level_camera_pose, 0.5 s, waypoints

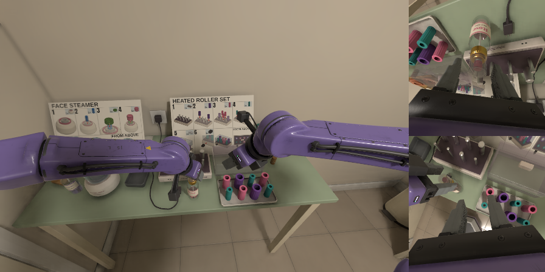R 88 377 333, -31 85 42, 80 0 60, 40. L -43 474 356, 17 90 40, -92 0 40, 56. Base. Camera 618, 0 64 77, 100 0 0
R522594333469585542580500560040 L489618339517590540408500540056 B500500500

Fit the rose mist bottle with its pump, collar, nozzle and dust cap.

L488614337
